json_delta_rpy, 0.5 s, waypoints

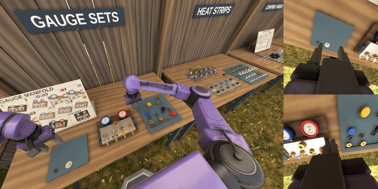R 496 -135 125, 0 0 -100, 3 -100 0, 6. L 427 305 143, 0 0 -100, 19 -98 0, 50. Base. Camera 124 -32 644, 64 -28 -72, -40 -92 0

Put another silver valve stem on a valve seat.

{"right": {"position": {"x": -67.5, "y": 99.4, "z": -11.2}, "rotation": {"roll": 0.2, "pitch": 0.2, "yaw": 0.0}, "grip": 0.00}, "left": {"position": {"x": 0.2, "y": 0.2, "z": 0.1}}}
